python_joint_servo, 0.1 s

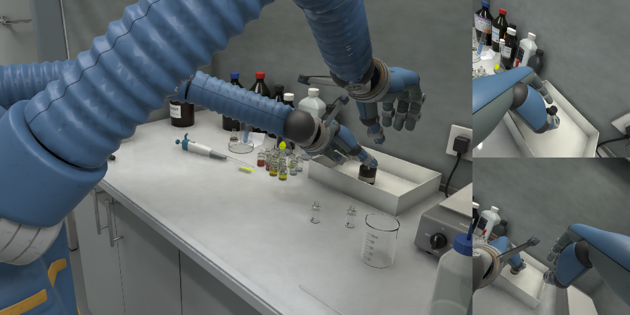R joints 144 25 18 97 33 16 -62, 886 -294 234, 43 5 -90, 89 10 44, 34, tips 26 45 198, 37 105 200, 7 105 200, -22 105 194. L joints 96 -16 57 41 55 54 -19, 1005 -178 85, 66 -49 -57, -55 -83 7, 25, tips 26 -39 198, 27 -110 200, 11 -71 117, -19 -65 106. Torso joints 228. Camera -70 -841 595, 60 69 -39, 76 -65 1
right.servo_j([2.505, 0.437, 0.318, 1.698, 0.580, 0.284, -1.087])
right.gripper.move(0.034)
right.move_thumb(0.026, 0.045, 0.198)
right.move_index(0.037, 0.105, 0.200)
right.move_middle(0.007, 0.105, 0.200)
right.move_ring(-0.022, 0.105, 0.194)
left.servo_j([1.675, -0.275, 0.993, 0.723, 0.959, 0.939, -0.323])
left.gripper.move(0.025)
left.move_thumb(0.026, -0.039, 0.198)
left.move_index(0.027, -0.110, 0.200)
left.move_middle(0.011, -0.071, 0.117)
left.move_ring(-0.019, -0.065, 0.106)
torso.move(0.228)

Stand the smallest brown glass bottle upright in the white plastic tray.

right.servo_j([2.505, 0.438, 0.318, 1.699, 0.579, 0.285, -1.087])
left.servo_j([1.758, -0.199, 1.004, 0.908, 0.950, 0.993, -0.258])
left.move_thumb(0.027, -0.039, 0.198)
left.move_index(0.027, -0.109, 0.200)
left.move_middle(0.011, -0.071, 0.119)
left.move_ring(-0.019, -0.065, 0.107)
